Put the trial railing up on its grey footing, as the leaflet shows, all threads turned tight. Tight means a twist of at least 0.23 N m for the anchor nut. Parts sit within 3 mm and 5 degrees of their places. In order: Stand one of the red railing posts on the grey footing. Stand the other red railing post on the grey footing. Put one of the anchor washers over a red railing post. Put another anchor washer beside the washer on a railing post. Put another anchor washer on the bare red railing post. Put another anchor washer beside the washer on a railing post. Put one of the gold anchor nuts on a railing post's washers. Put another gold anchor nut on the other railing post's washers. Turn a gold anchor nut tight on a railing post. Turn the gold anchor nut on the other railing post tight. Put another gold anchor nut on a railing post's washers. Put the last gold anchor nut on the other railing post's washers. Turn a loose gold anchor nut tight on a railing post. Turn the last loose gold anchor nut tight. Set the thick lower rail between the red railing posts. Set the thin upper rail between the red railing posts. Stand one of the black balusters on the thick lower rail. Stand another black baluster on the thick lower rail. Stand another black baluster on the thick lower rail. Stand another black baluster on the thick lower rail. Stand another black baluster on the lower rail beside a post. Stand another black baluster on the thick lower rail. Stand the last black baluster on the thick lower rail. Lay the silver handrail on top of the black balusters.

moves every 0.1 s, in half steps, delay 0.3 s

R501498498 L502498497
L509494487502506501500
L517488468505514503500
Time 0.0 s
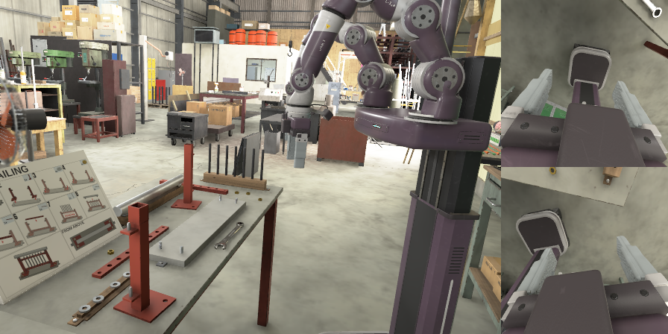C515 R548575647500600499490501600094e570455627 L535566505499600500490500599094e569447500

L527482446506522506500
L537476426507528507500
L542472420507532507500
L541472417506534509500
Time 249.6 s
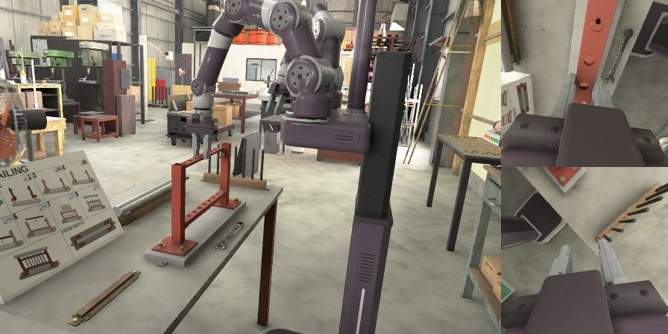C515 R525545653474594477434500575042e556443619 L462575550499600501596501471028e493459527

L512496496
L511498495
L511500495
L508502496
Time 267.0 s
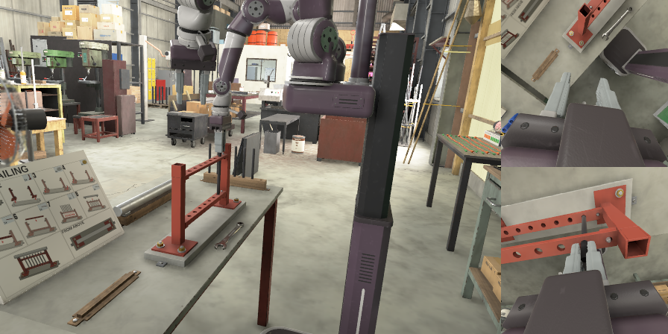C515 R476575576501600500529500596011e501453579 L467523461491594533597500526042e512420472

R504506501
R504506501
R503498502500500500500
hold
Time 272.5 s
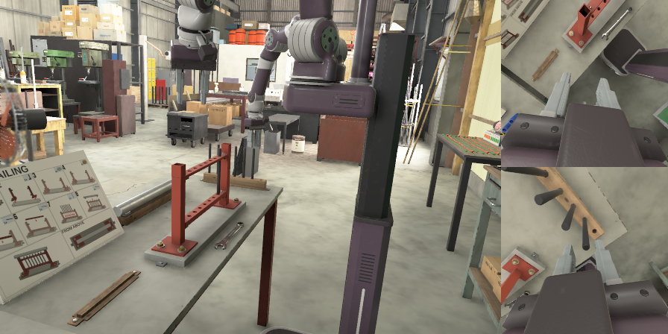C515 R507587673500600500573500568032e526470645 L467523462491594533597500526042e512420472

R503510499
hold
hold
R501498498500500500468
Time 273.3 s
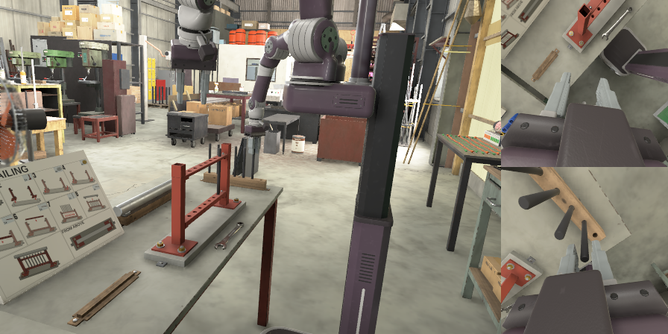C515 R508595673500600499573500568011e526477646 L467523462491594533597500526042e512420472

hold
R501470498
R501440496
R499424476500498500500
R497420450500494500500
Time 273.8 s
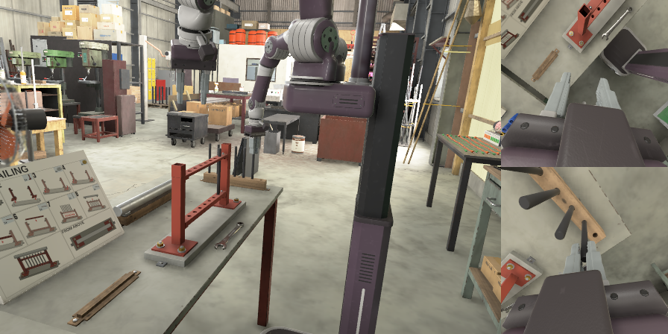C515 R508595673500600500573500568011e526476646 L467523462491594533597500526042e512420472

R494428419497488501500
R493434399498486499500
R493440392498484499500
R495442393498484499500
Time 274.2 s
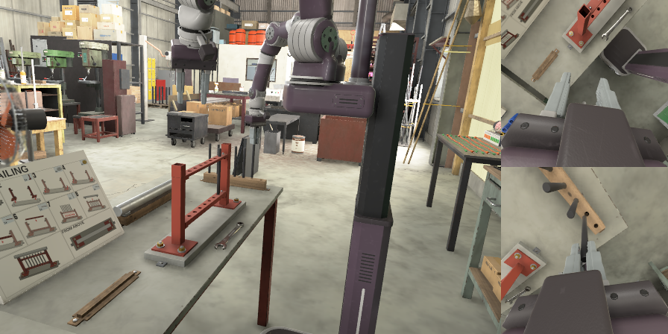C515 R508583670500600501572500569011e526461642 L467522462491594533597500526042e512420472

R495444393497484501500
R493442392497484501500
R494442390498484499500
R494442390498484499500
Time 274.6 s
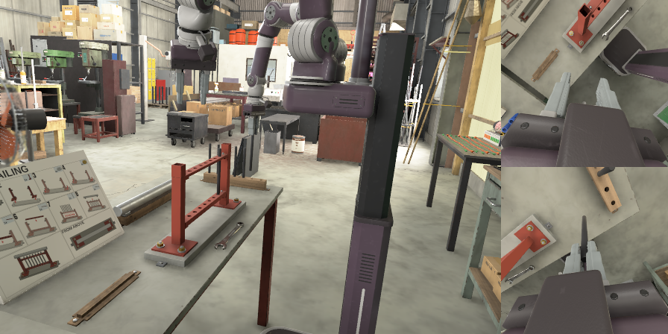C515 R506569648500600501564499577011e523445628 L467523462491594533597500526042e512420472

R494442390497484501500
R494442390497484501500
R495444393497484501500
R495444393497484501500
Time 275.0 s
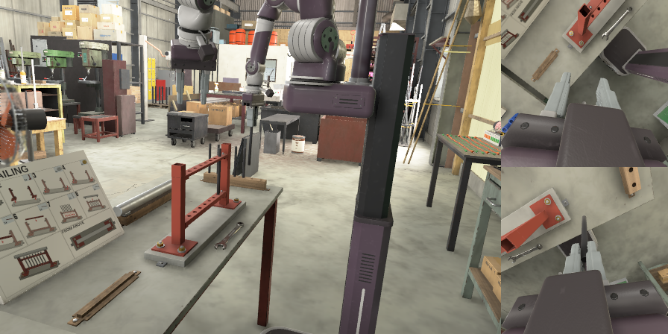C515 R504555622500600501553499585011e524432610 L467523462491594533597500526042e512420472

R493444392496484499500
R488442391497484501500
R477446393497486501500
R463454401498486499500
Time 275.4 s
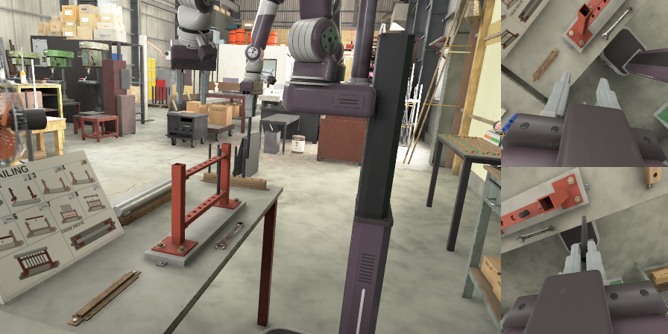C515 R503544601499600501544499590011e529422592 L467523461491594533597500526042e512420472

R432468421497490501500
R408484443497494501500
R406500468497496501500
R415512487
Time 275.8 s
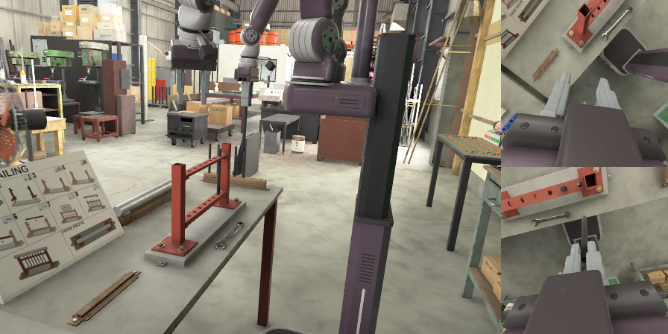C515 R497531575500600502533498595011e535416580 L468523461491594533597500526042e512420472

R440516496
R468516498
R488508499
hold
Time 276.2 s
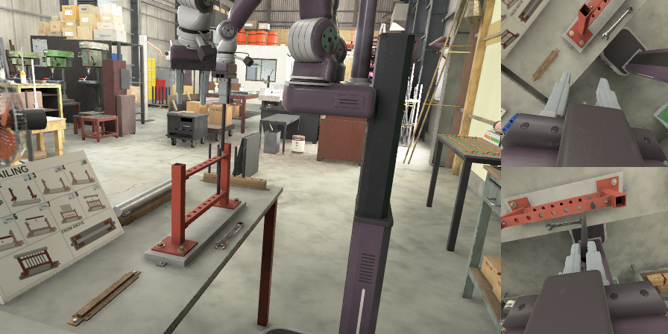C515 R478531567501600500529499596011e523422576 L467523461491594533597500526042e512420472

hold
hold
hold
hold
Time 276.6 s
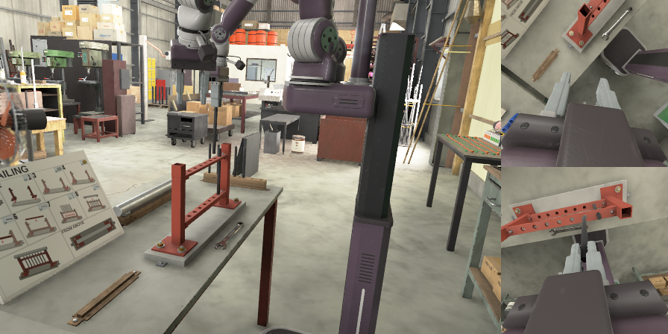C515 R473533566500600500529500596011e519425575 L467523461491594533597500526042e512420472

R504498505
hold
hold
R503498502
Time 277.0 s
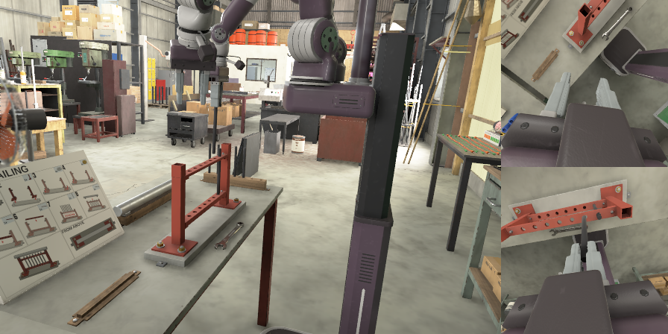C515 R473533566500600500529500596011e519425575 L467523461491594533597500526042e512420472

hold
hold
R505506503498500499500
R508514503
R506514502498500499500
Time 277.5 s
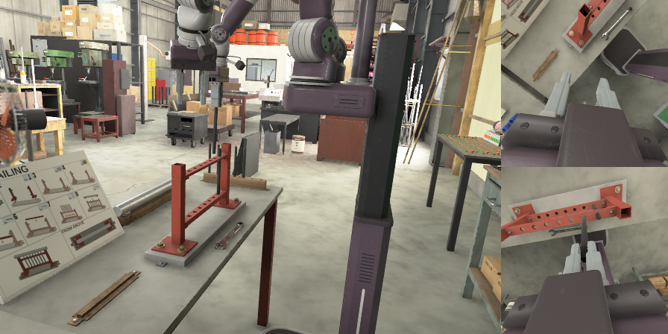C515 R473534567500600500529500596011e519425575 L467523461491594533597500526042e512420472

R504512501
R504510501
R504512501
R503522502
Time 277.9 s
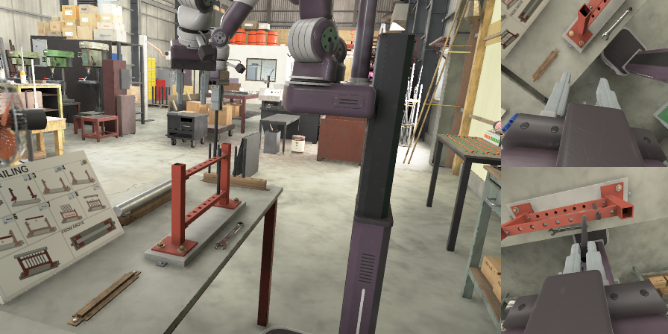C515 R473537567501600499529501596011e518427576 L467523461491594533597500526042e512420472

R503534502500500500500
R503552502
R503568502
R504576501
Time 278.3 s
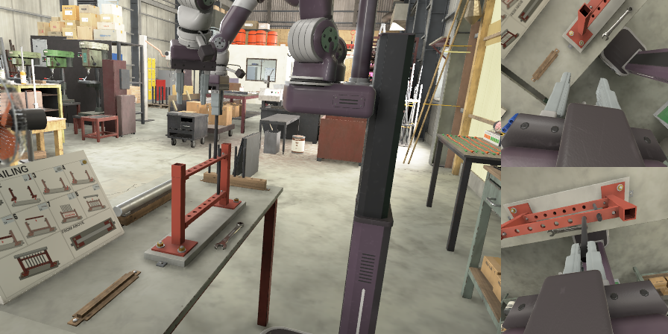C515 R473541567501600499529500596011e515429575 L467523461491594533597500526042e512420472

R506576502
R506574502
R506566502
R506550502
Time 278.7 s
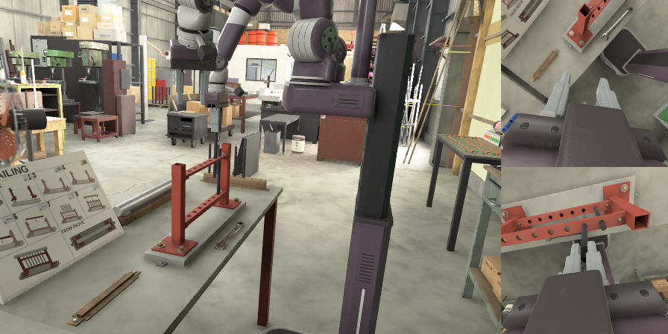C515 R473557567501600500529500596011e508439574 L467523461491594533597500526042e512420472

R504532501
R504516501
hold
hold
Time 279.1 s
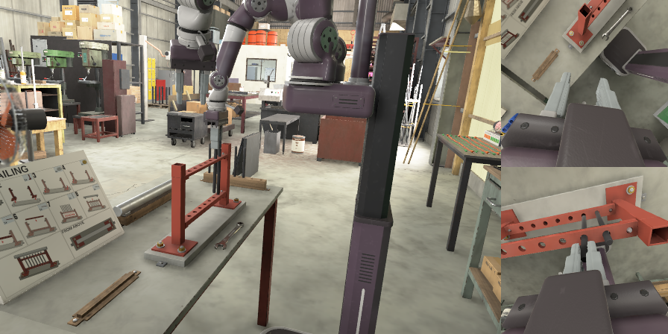C515 R474571567500600500529500596011e503450573 L467523461491594533597500526042e512420472

hold
R504500501
R504504501499500497500
R503506502
R503506502
R504506501
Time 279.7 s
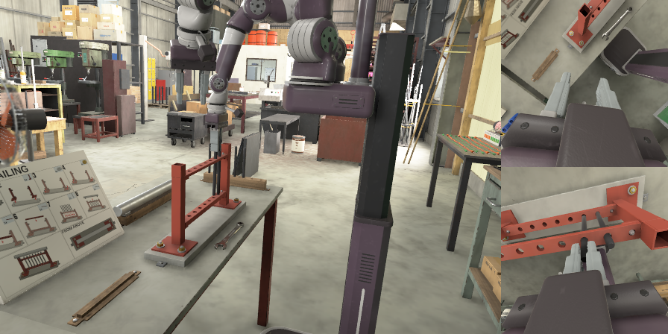C515 R473572567501600500529500596011e502452572 L467523461491594533597500526042e512420472

R503506499
R504508501
R503508502
R503506502
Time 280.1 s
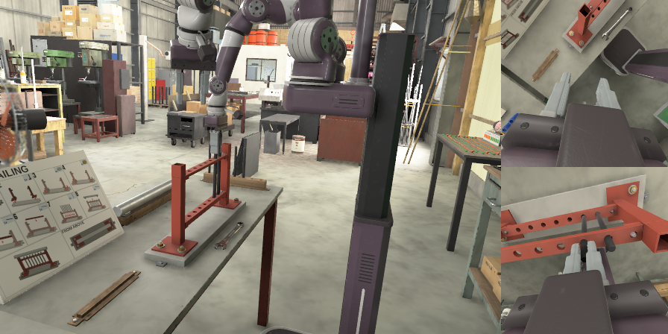C515 R473574567501600500529500596011e501454572 L467523461491594533597500526042e512420472

R504506501
R504508501
R504508501
R503498502
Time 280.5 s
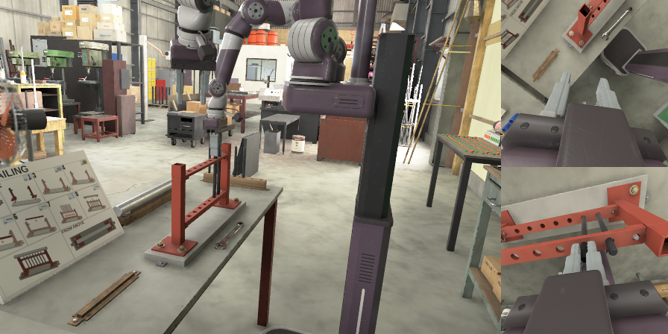C515 R473576567501600499529500596011e500456572 L467523461491594533597500526042e512420472

hold
hold
hold
hold
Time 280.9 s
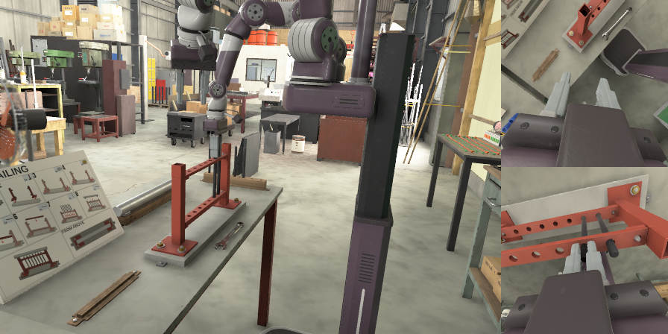C515 R473577567501600499529500596011e500457572 L467523461491594533597500526042e512420472

hold
R503498499500500500513
hold
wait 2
R503498502498500499500
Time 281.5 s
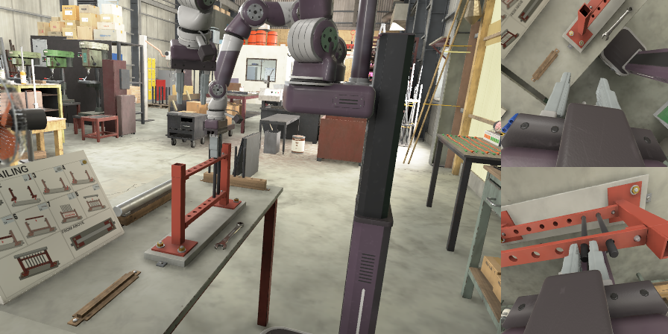C515 R473577567501600499529500596024e500457572 L467523461491594533597500526042e512420472

R503492502
R502466501
R504442512500502500508
R513438552501506498500
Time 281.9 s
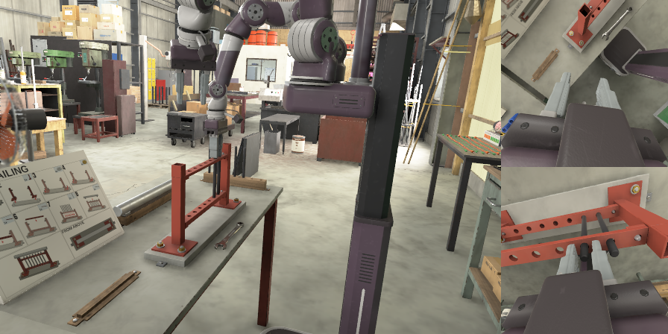C515 R474577567502600499530501596024e500457572 L467523461491594533597500526042e512420472

R521444591503512499500
R525456613502514501500
R525468620500516500500
R526476623501516498500
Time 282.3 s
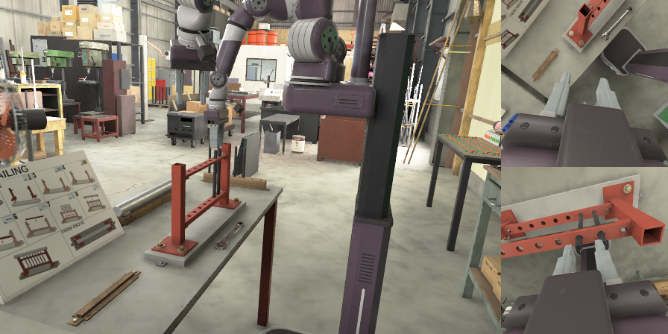C515 R474567572502600499532501595032e503448576 L467523461491594534597500526042e512420472

R529484623503516499500
R530490624503518499500
R529494625503518499500
R529498625503516499500
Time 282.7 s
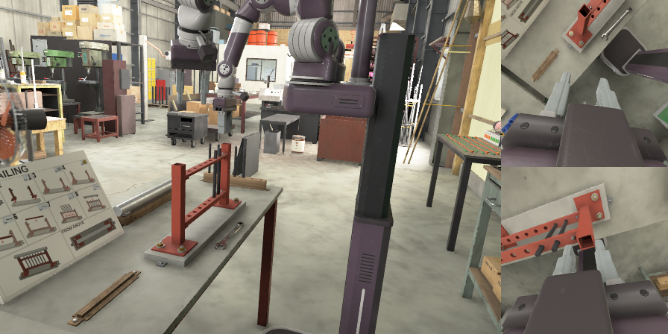C515 R479560597501600498542501591032e508440593 L467523462491594533597500526042e512420472

R531502627504516498500
R530508624504516498500
R528518624503518499500
R530530621503516499500
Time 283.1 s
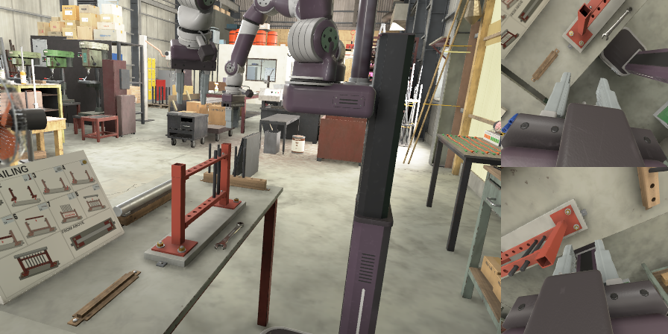C515 R484558620501600498552501585032e514440611 L467523461491594533597500526042e512420472

R529542618503516499500
R528556610504516501500
R525566599504514501500
R520568578502510501500
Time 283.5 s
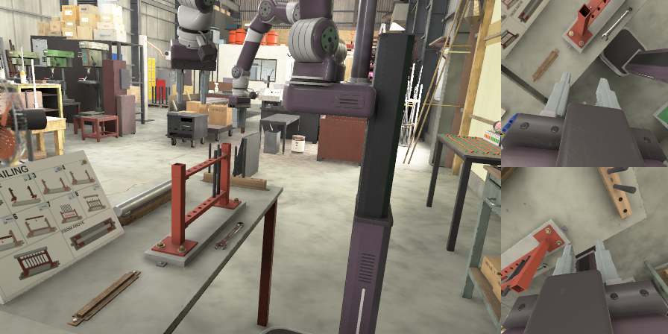C515 R491562650501600498564501577032e518447627 L467523462491594533597500526042e512420472

R516566559502508501500
R512552537
R506536516504502501500
R504518505
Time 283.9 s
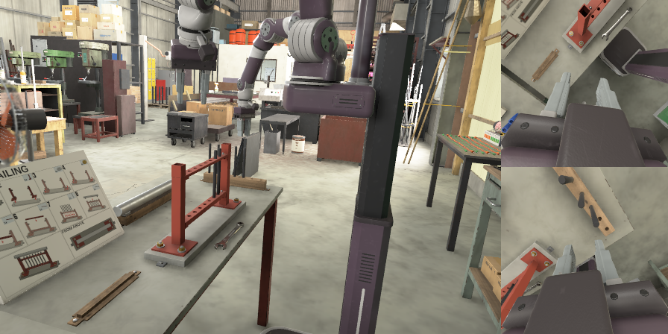C515 R495576671501600498571501570032e521463641 L467522462491594533597500526042e512420472

hold
hold
hold
hold
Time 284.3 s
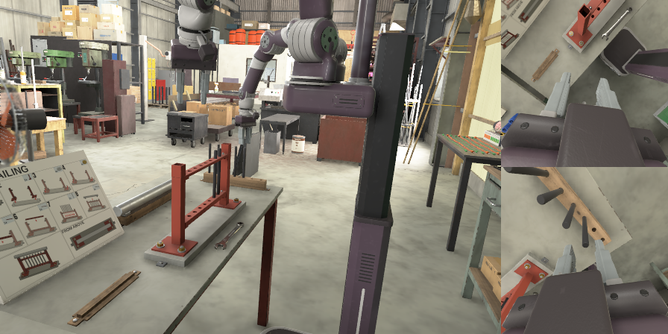C515 R497585677501600499573500569032e521472644 L467522462491594533597500526042e512420472

hold
R502498497
hold
hold
R501500498
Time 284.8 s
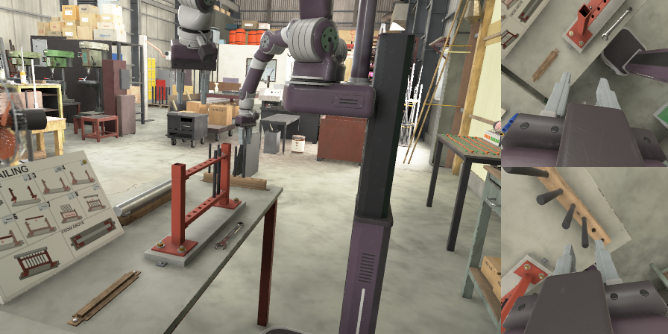C515 R497585677501600500573500569032e521472644 L467523462491594533597500526042e512420472

R503514499
R504528501499500502500
R506534499
R503532499
R501526498
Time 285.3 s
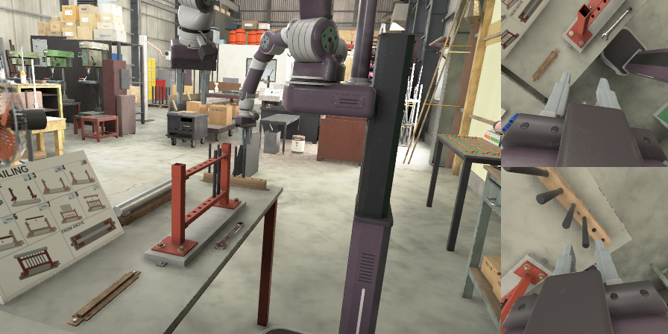C515 R497586676501600500573499569032e521473644 L467523462491594533597500526042e512420472

R502518497
R501510498
R503502499
hold
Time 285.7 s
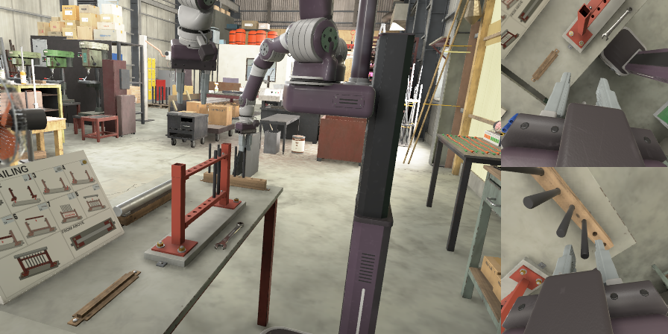C515 R497593677500600499573500569032e521480645 L467522462491594533597500526042e512420472

R501498498500502500468
hold
hold
hold
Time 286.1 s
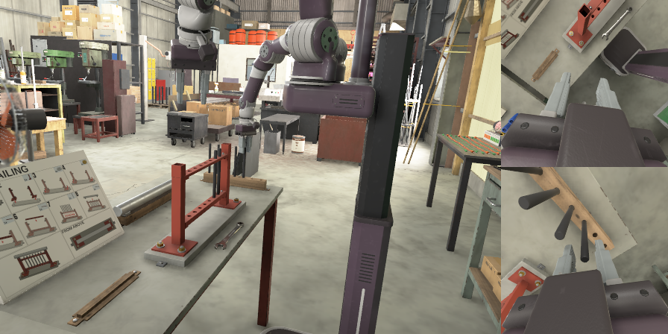C515 R497595676500600499573500569032e521481645 L467523462491594533597500526042e512420472

hold
hold
R502466501
R501436496500498500500
R502422468500496500500
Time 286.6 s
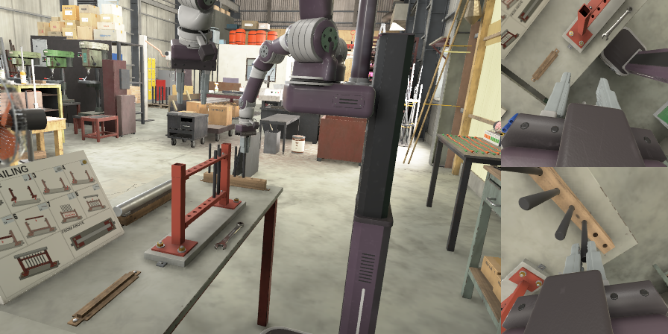C515 R497595676500600499573500568011e521481645 L467523462491594533597500526042e512420472

R503420437500492500500
R500426406497488501500
R501436387497486501500
R501442383498484499500
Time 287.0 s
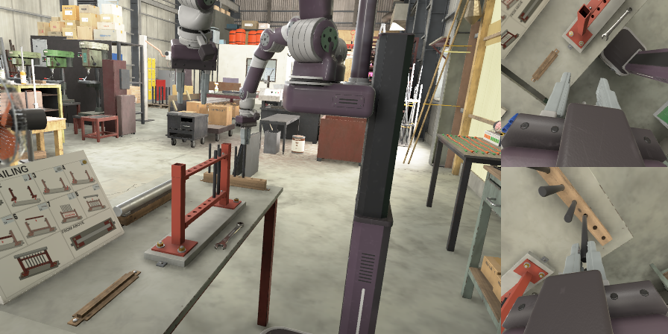C515 R497582672500600501572500570011e521470643 L467522462491594533597500526042e512420472

R502444381498484499500
R503446384496486499500
R503444384496484499500
R504444382498484499500
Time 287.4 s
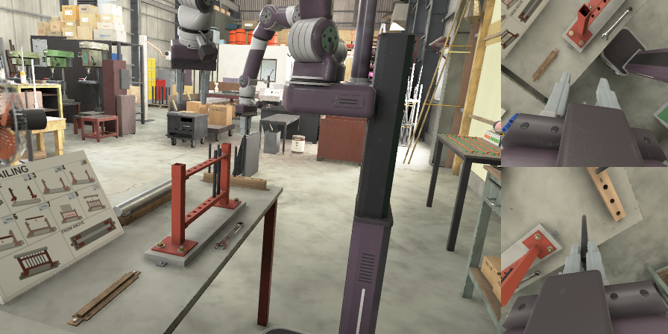C515 R497568648499600501564499577011e520451630 L467523462491594533597500526042e512420472

R502444381498484499500
R503444380497484501500
R502444381497486501500
R502444381498484499500
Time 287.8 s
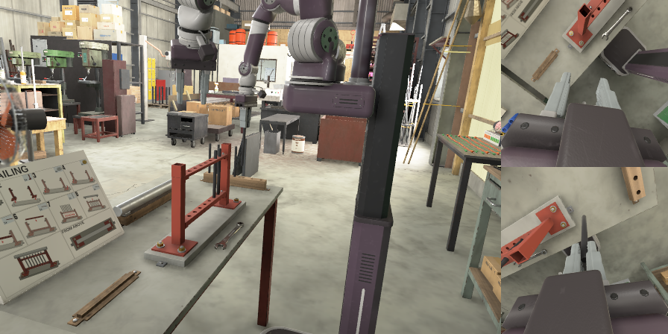C515 R497556623500600501554500584011e520436613 L467523462491594533597500526042e512420472

R503444384498484499500
R504444382497484501500
R501446383496484499500
R493448385496486499500
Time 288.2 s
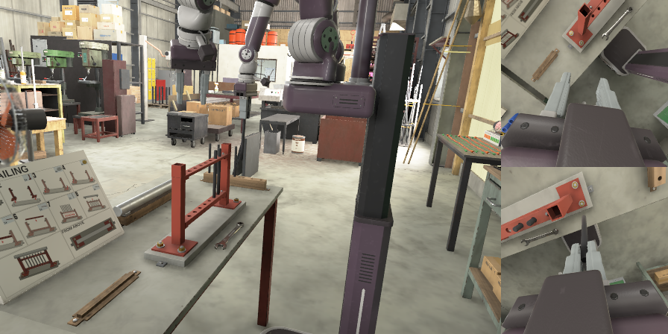C515 R497546600500600501545499589011e524425594 L467523461491594533597500526042e512420472

R477450386497486501500
R447462407497488501500
R416478427497492501500
R404496457
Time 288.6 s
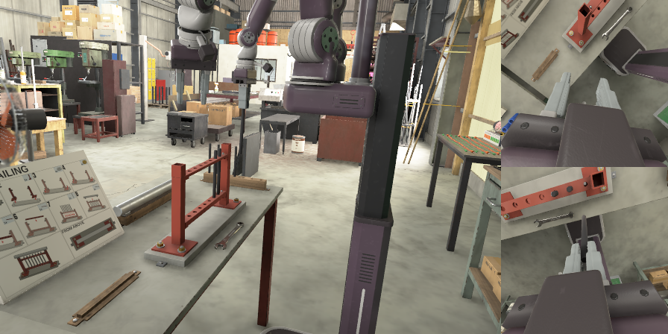C515 R496533571500600501534499594011e532418579 L467523461491594533597500526042e512420472

R408510482
R434518494498498503500
R465518498
R488508499
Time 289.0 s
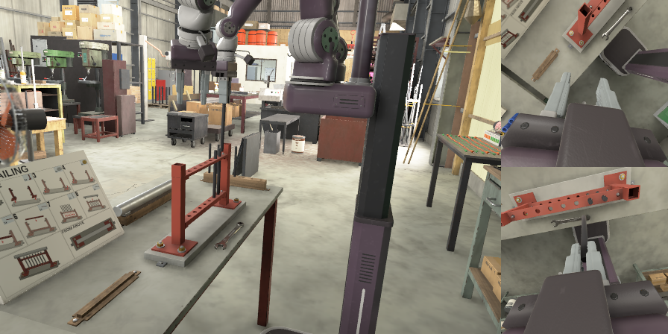C515 R478530558501600500529500596011e525422572 L467523461491594533597500526042e512420472

R500500500
hold
hold
hold
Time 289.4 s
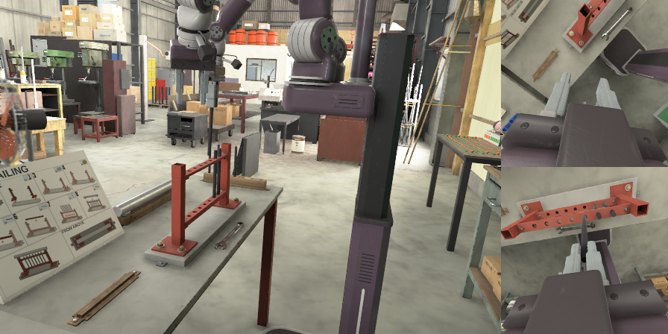C515 R470533557499600499528501596011e518427571 L467523461491594533597500526042e512420472

hold
R502498504
hold
hold
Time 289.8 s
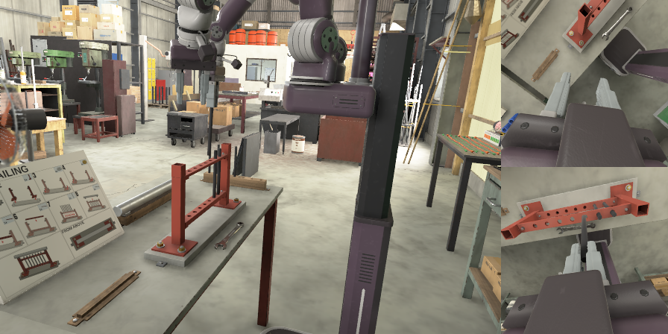C515 R470533557499600500528501596011e517427571 L467523461491594533597500526042e512420472

hold
hold
R506506502499500497500
R508514503501500496500
R506516502
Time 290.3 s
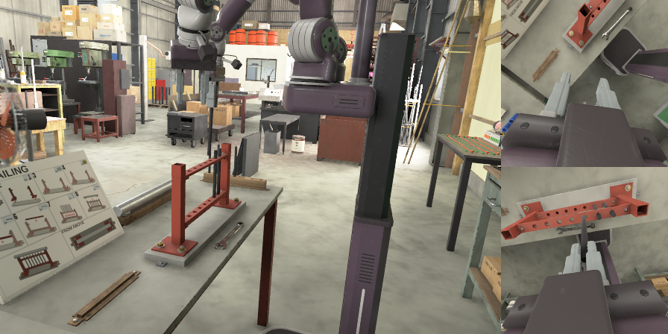C515 R470533557499600500528501596011e517427571 L467523461491594533597500526042e512420472

R504514501
R504510501
R503510502
R503520502
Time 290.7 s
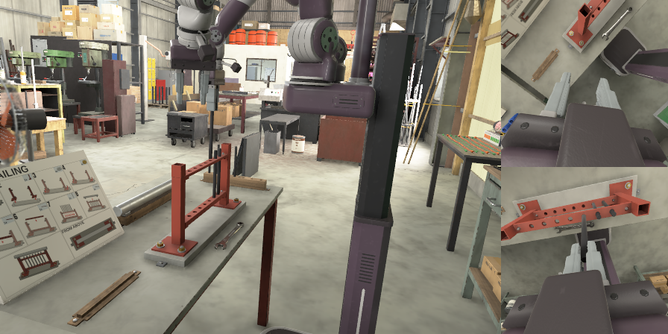C515 R471536557501600500528500596011e516429570 L467523461491594533597500526042e512420472

R503534502
R504552501
R504568501
R503576502500500500500
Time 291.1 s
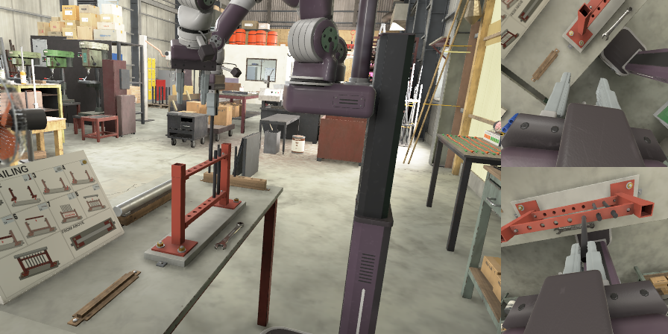C515 R471541557501600500528500596011e514431570 L467523461491594533597500526042e512420472

R503578502
R506574502
R506568502
R504550501
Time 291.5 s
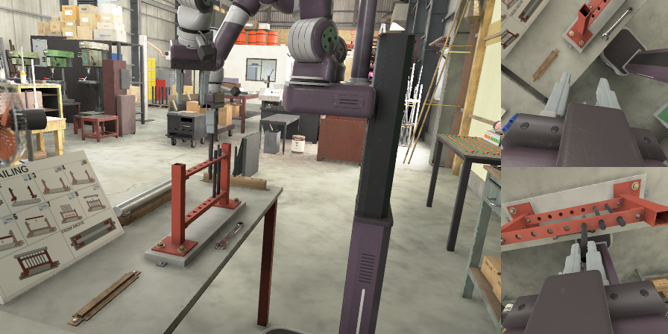C515 R471557557502600500528499596011e508441568 L467523461491594533597500526042e512420472

R506532502
R506516502
hold
hold
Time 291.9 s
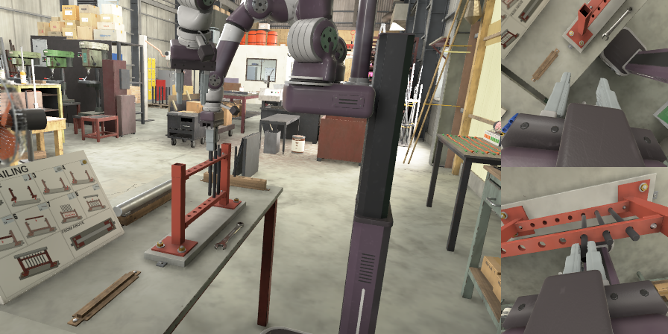C515 R471570557501600500528499596011e502452566 L467523461491594533597500526042e512420472

hold
R504498501
R504502501499500497500
R504506501498500496500
R503508499
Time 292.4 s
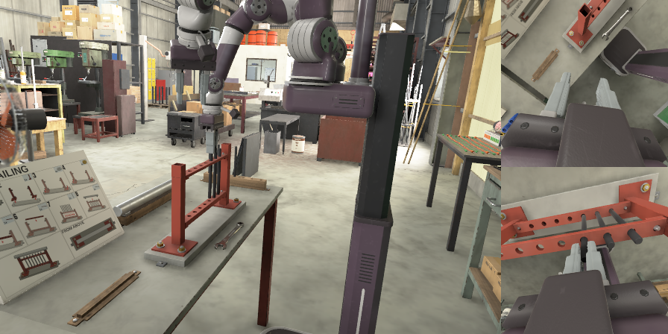C515 R471572557501600500528500596011e502454566 L467523461491594533597500526042e512420472

R503508499
R504508501
R503506502
R504506501
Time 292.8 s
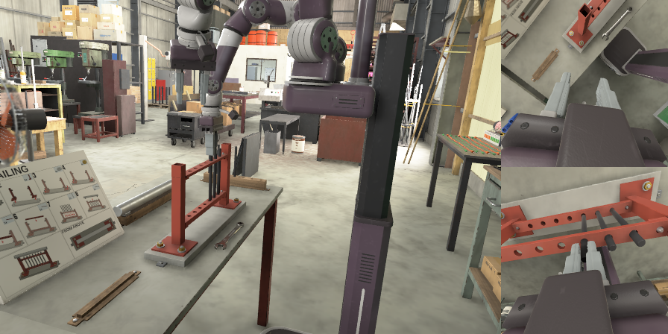C515 R471574557503600499528500596011e501455566 L467523461491594533597500526042e512420472

R504508501
R503508502
R503506502
R504506501
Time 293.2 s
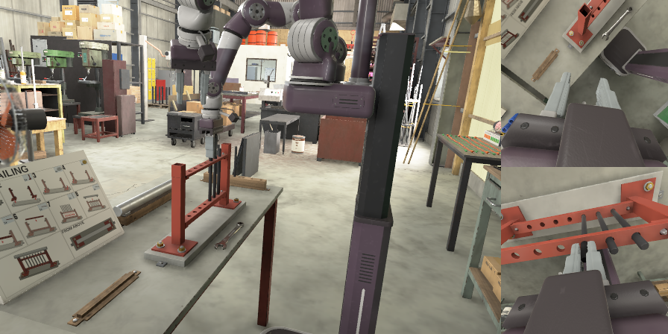C515 R471576557502600499528500596011e500457566 L467523461491594533597500526042e512420472

R504504501
R503498502
hold
hold
